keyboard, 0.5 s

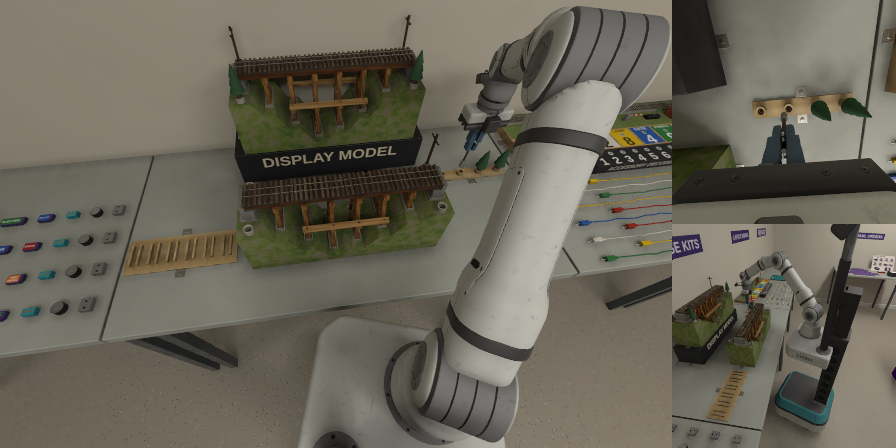R 375 550 623, 0 100 0, 99 0 14, 5. Base. Head 10 57. Camera 672, 0 84 55, 100 0 0

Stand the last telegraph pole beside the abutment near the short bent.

> a114 r47 s35 x5
